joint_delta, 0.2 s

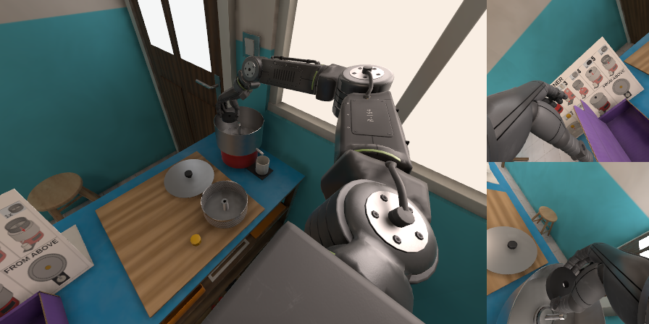R joints 101 73 -109 76 111 -48 -25, 563 -467 258, 0 1 -100, 94 35 0, 47, tips 12 8 105, 18 67 105, 3 68 105, -11 62 102, -23 63 92. L joints 137 86 -121 125 78 -72 40, 451 346 364, 0 0 -100, -100 0 0, 81, tips 13 10 103, 18 -89 104, 3 -90 105, -11 -90 102, -24 -88 86. Torso joints 815. Base. Head -47 47. Camera 107 -59 665, 46 -50 -73, -73 -68 0

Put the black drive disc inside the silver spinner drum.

R429476526372591500357485t500514499i499491499m500495499r500499500l500500500 B500500500
